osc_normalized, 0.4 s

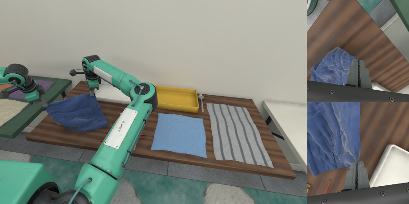R 689 -28 147, 7 24 -97, 83 52 19, 2. L 560 175 149, 24 -4 -97, 84 52 18, 2. Base. Camera -41 -431 698, 78 4 -62, 8 -100 4

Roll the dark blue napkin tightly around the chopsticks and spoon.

[-0.105, -0.052, 0.284, 0.105, -0.180, -0.212, 0.92, 0.084, 0.046, 0.281, 0.082, -0.204, -0.236, 1.00, 0.000, 0.000, 0.000]
